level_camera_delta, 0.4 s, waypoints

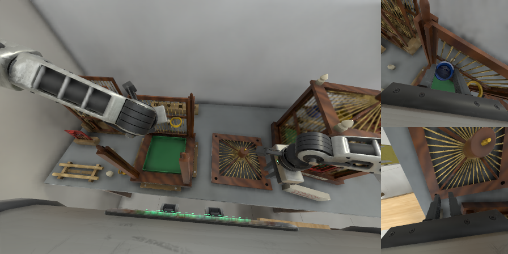R 291 485 134, 0 100 0, 9 0 100, 20. L -142 360 295, -16 76 63, 97 0 26, 41. Base. Head 4 55. Camera 551, 0 82 58, 100 0 0

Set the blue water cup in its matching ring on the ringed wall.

R500500500500500500542 L500501500499500500513 B500500500
